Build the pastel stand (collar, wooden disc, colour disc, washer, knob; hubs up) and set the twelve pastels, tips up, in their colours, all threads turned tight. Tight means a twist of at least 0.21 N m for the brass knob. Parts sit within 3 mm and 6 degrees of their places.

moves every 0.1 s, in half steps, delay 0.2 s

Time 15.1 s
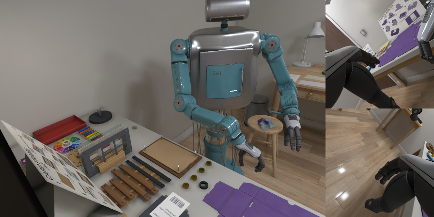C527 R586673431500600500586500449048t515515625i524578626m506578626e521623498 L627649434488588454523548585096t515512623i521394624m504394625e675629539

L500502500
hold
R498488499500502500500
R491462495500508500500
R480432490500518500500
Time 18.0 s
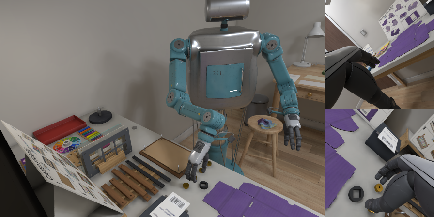C527 R524654404500600500426500433048t515515625i524578626m506578626e511611487 L627649434488588454523548585096t515512623i521394624m504394625e674629539

R528530492500498500500
R521532494
R509532497
R504528499
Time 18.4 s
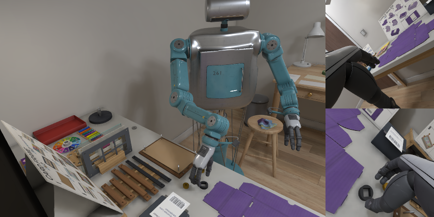C527 R529659403500600501426500433048t515515625i524578626m506578626e515611486 L628649434488588454523548585096t515512623i521394624m504394625e674629539

R500524500
R500520500
hold
hold
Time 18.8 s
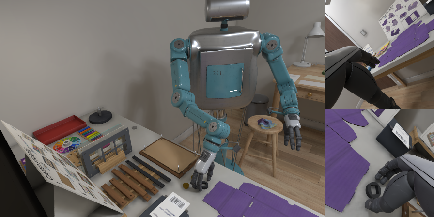C527 R529664402500600500426500433048t515515625i524578626m506578626e518611486 L627649434488588454523548585096t515512623i521394624m504394625e674629539

hold
Rt500507500i500495500m500495500
hold
R500502500i500495500m500495500
Rt500506500i500494500m500495500
Rt500506500i500494500m500495500
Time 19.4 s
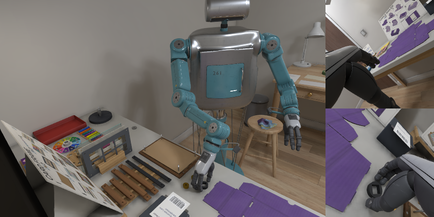C527 R530665402500600500426500433041t515519625i524575626m506575626e518611486 L627649434488588454523548585096t515512623i521394624m504394625e674629539

Ri500494500m500494500
Rt500507500i500494500m500494500
Rt500502499i500499500m500497500
Rt501509498i499497499m500498499
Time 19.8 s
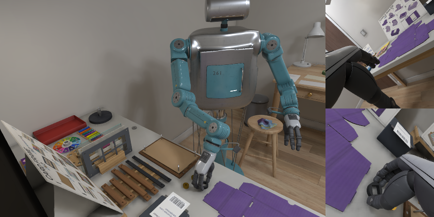C527 R530665402500600500426500433031t515523625i524569626m506569626e518611486 L627649434488588454523548585096t515512623i521394624m504394625e674629539

Rt501515496i499495498m500495497
Rt501520495i499492498m500493497
Rt501518495
R496488501 L500488500
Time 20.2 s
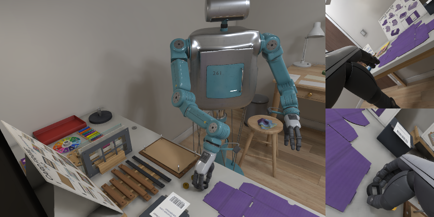C527 R530665402500600500426500433028t515524625i524567625m506568625e518611486 L627649434488588454523548585096t515512623i521394624m504394625e674629539

R490464505 L500466500
R469446518500498500500i498491498m500492497 L500446500
R436444537500496500500 L500438500
R408448553500496500500e397524543 L498450499
